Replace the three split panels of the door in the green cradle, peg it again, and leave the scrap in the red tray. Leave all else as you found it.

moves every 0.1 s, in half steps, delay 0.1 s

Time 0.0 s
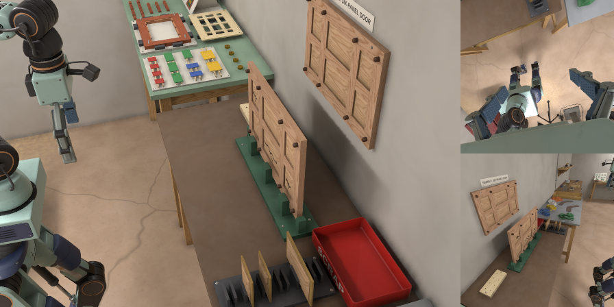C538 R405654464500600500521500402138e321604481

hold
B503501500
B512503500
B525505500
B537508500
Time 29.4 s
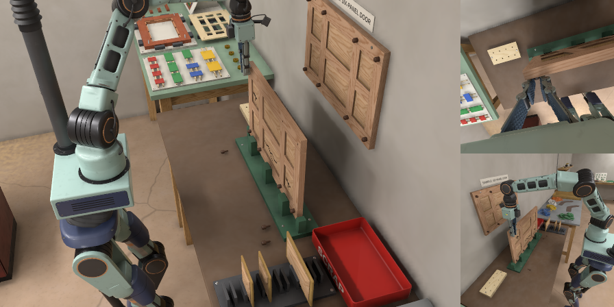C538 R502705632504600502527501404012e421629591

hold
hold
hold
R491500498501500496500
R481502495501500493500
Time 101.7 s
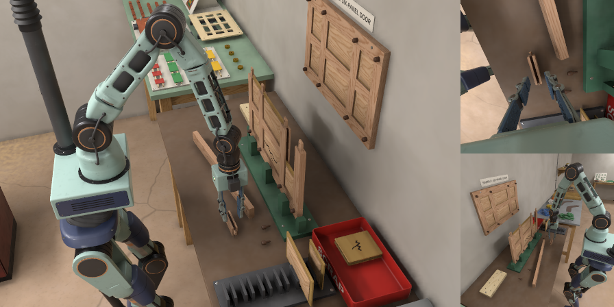C538 R487772526501600498595500531038e453622537

hold
hold
R500510500
R500522500
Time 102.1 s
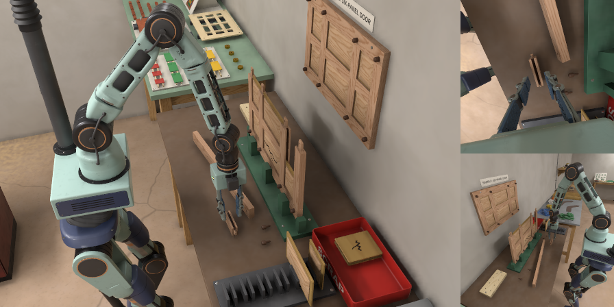C538 R486772527501600498595500531038e452622538

R501534498
R501538498
R500532500
R499522502
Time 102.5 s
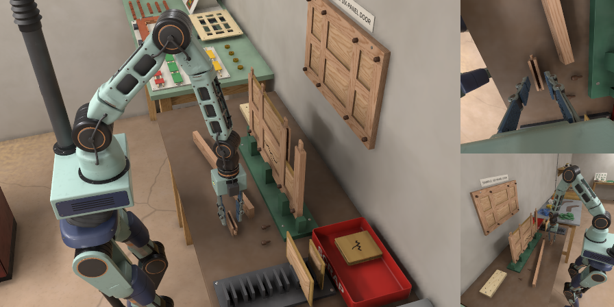C538 R486779526500600498595500531038e458626536

R500512500
hold
hold
R500498500500500500462
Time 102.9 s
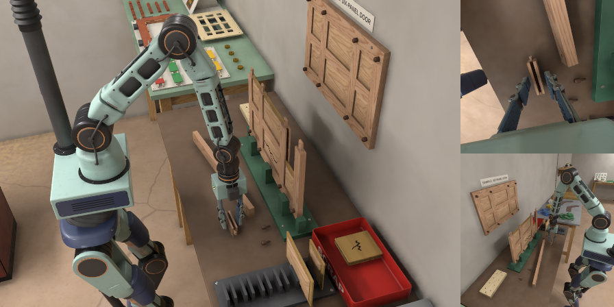C538 R486782526500600498595500531038e460629536

hold
hold
hold
hold
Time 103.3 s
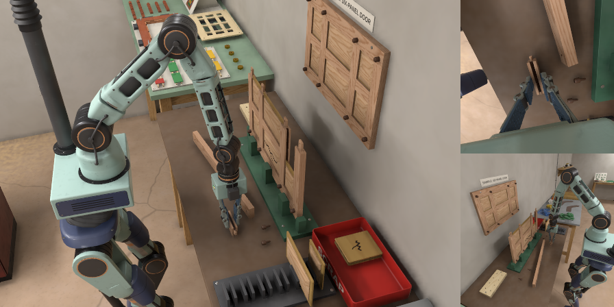C538 R486782526500600498595500531018e460629536

hold
hold
hold
R500482500
R502458501e469472519
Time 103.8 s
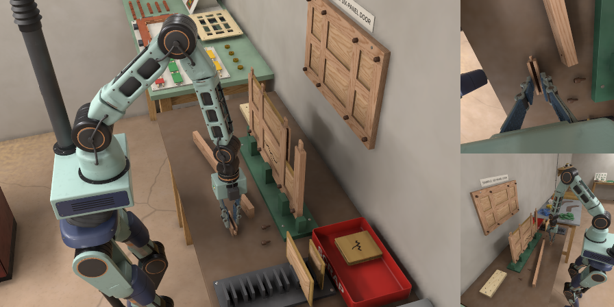C538 R486782526500600498595500531017e460629536

R506428502e448456525
R512408505e433446522
R517394504e424446517
R522392505499500502500e424452510
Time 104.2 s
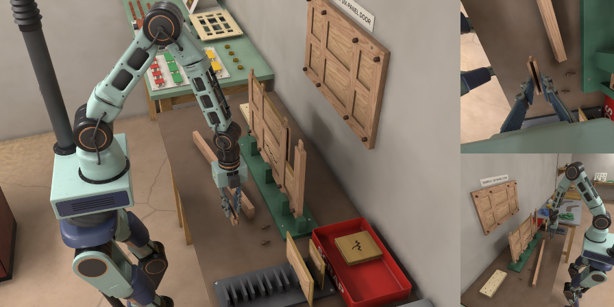C538 R488768527501600498595500531017e449619540

R525390508e429458504
R526394506499502502500
R531394507
R532394508
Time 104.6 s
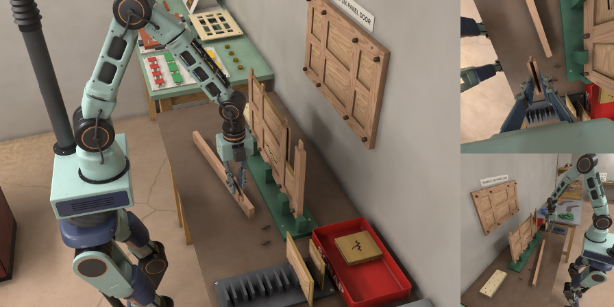C538 R493744528501600497595500531017e433610541

R534394510500502500500
R536396509
R541396510
R544400513500502500500
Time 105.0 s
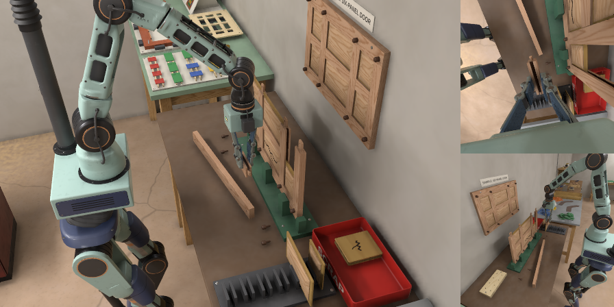C538 R500721530501600497596500529017e424606539

R553402515
R557408516
R568418517
R582430520500502500500
